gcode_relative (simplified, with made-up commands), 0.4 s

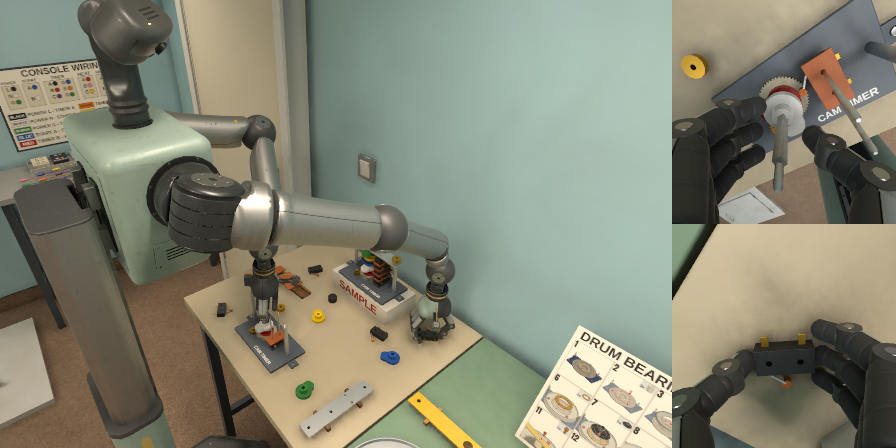R 635 -313 19, 0 0 -100, -71 70 0, 47, tips 0 -33 145, 23 30 147, 0 32 147, -23 30 146. L 275 -4 96, -3 6 -100, -63 -78 -2, 31, tips 0 24 145, 23 -23 146, 0 -25 147, -23 -22 146. Base. Camera -138 -809 939, 54 65 -53, 77 -64 0

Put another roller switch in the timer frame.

T1 G91 G1 X0.2 Y0.3 Z0.0 A0.0 B0.0 C0.0 S29.6
T1 M100 (thumb) 0.0 7.8 -1.6
T1 M100 (index) 0.0 -4.7 -1.2
T1 M100 (middle) 0.0 -5.0 -0.8
T1 M100 (ring) 0.0 -4.7 -0.7
T2 G91 G1 X-0.3 Y0.1 Z4.3 A0.0 B0.0 C0.0 S32.5
T2 M100 (ring) 0.0 -1.0 0.5
